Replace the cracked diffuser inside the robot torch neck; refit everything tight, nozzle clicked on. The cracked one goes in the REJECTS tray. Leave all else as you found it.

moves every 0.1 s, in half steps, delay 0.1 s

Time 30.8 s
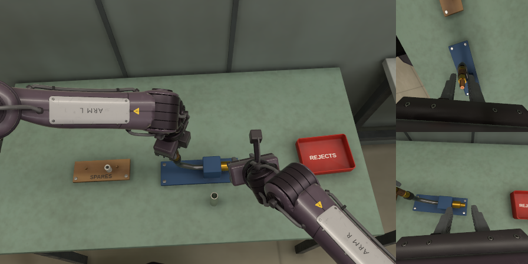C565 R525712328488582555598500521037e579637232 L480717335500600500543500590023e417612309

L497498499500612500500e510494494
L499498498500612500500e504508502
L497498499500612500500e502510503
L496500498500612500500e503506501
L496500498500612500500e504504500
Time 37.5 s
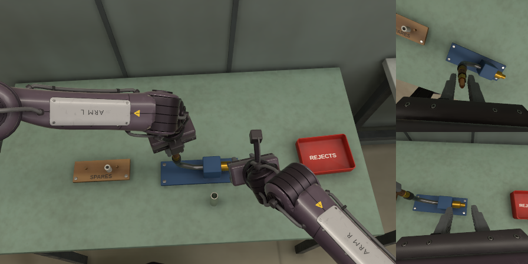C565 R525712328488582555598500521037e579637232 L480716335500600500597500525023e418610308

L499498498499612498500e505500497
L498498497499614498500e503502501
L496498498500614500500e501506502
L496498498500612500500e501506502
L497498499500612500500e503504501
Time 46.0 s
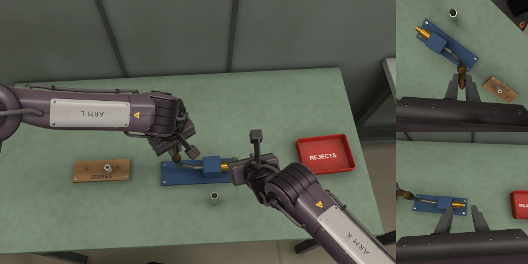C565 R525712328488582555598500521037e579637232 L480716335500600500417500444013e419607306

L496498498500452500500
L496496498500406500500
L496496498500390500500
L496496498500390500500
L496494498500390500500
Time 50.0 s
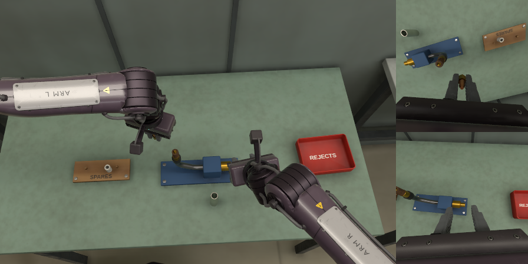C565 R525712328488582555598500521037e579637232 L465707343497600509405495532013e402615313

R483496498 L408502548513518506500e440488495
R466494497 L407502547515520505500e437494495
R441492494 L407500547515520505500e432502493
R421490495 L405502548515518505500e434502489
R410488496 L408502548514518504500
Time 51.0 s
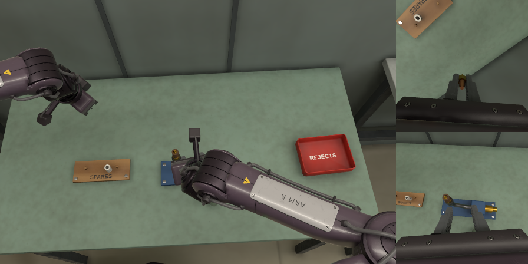C565 R490709327488582555598500521037e568633261 L414709372496593536425474560013e363616307

R450520513 L413500545514518504500e447522473
R478522515 L423500542512518505500e455522473
R495512507 L442496531509514504500e466526480
R502504499 L462498517506508503500
L482496508505504501500
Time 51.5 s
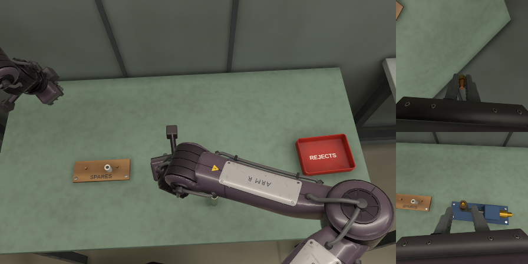C565 R480713331488583555598500521037e558635273 L393709383499589545436465568013e347623299

hold
hold
hold
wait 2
R503498498 L505498497
R505498497 L507498496
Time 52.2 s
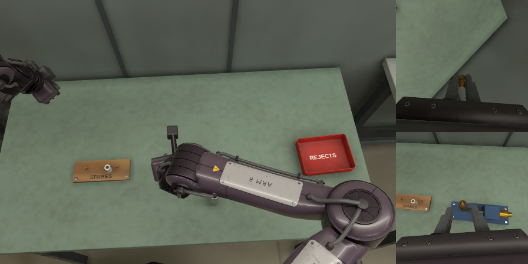C565 R481713331488582555598500521037e558635273 L391709384499588547437463568013e345624297

hold
hold
hold
R499508503
R497518511
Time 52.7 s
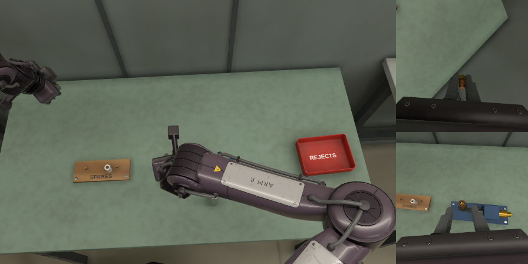C565 R481713331488582555598500521037e559635273 L392709384499588547437463568013e346624298

R497524515
R496526516
R496524514
R498520513
R499510505
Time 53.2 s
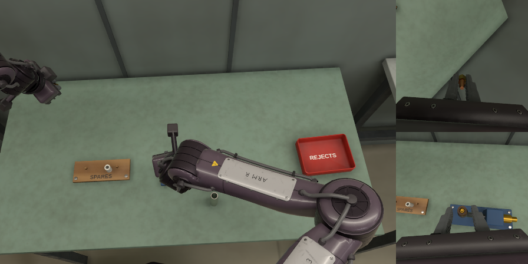C565 R480720336488583555598500521037e557639275 L392709384499588547437463568013e346624298

hold
hold
R502498496500500500476
hold
hold
hold
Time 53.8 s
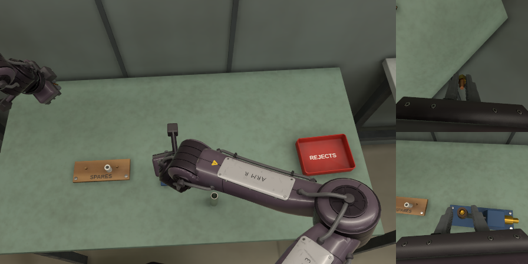C565 R480721336488583555598500521030e556640275 L392709384499588547437463568013e346624298

hold
hold
R501500497501500502495
hold
hold
hold
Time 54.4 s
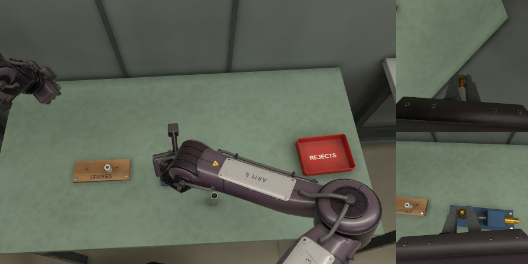C565 R480721336488582556598500521017e557640275 L392709384499588547437463568013e346624298

hold
R501490497
R501480497
R501472497500500500500
R501470497
R501470497
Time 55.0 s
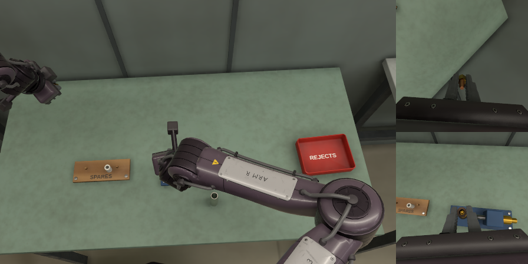C565 R480718336488582555598500522017e557638275 L392709384499588547437463568013e346624298

R503470498
R519468501500504500500
R541472504500510500500
R568492507500516500500
R591512510500518500500e537502456
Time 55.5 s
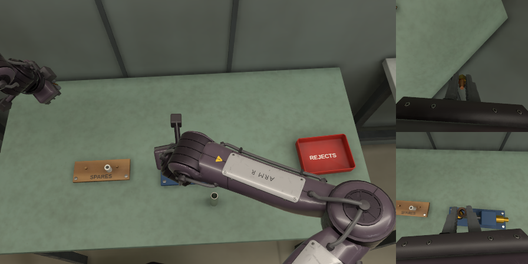C565 R484710337490583556598500518017e559634272 L392709384499588547437463568013e346624298

R603522510500518500500e540506449
R604524509500520500500e537512451
R604526509500520500500e530510453
R603524510502520499500
R601522511502520499500
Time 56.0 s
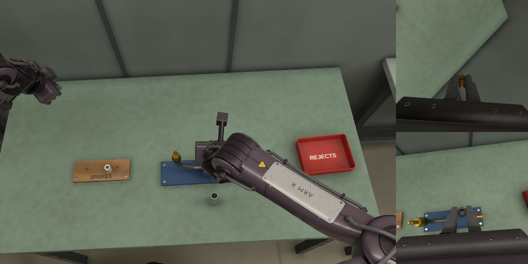C565 R511716340500583556600500500017e570636258 L392709384499588547437463568013e346624298

R603524510500520500500
R603524510500520500500
R602524508500520500500
R602524508500520500500
R601524511502520499500e506504490
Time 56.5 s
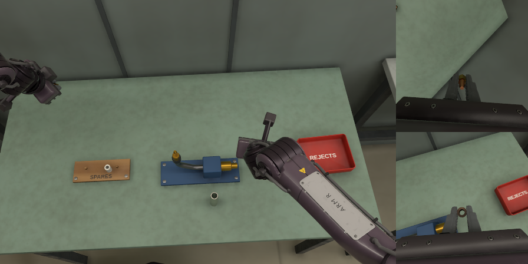C565 R540723344511583555598500480017e575639248 L392709384499588547437463568013e346624298

R601524511502518499500e501504495
R603524510500518500500e500506500
R602524508500520500500e499508505
R599526508502520499500e495508512
R597530509502520499500e492514518
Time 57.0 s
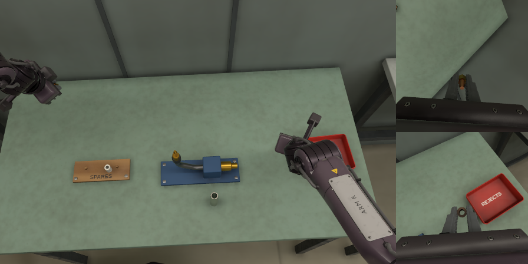C565 R569730347521583552593500462017e576641245 L392709384499588547437463568013e346624298

R593536509500520500500e488520528
R585548507500520500500
R573554507502518499500
R548550503502514499500
R520538498500510500500
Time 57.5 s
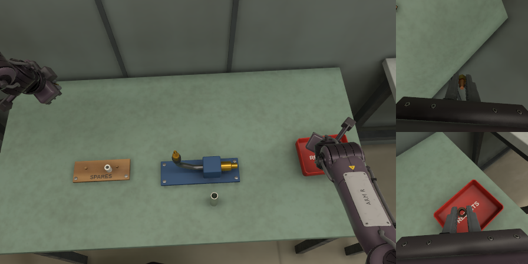C565 R595743350531583547584500446017e573646251 L392709384499588547437463568013e346624298

R503520498
hold
hold
hold
hold
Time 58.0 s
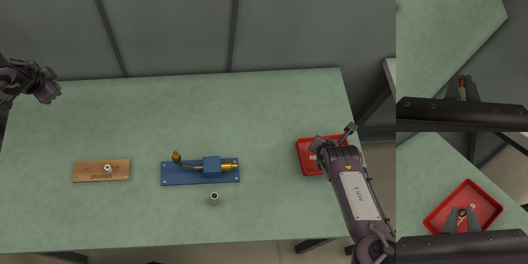C565 R597749350533583546582500442017e571649254 L392709384499588547437463568013e346624297

hold
R496498498
hold
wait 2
R499512498
R499528498
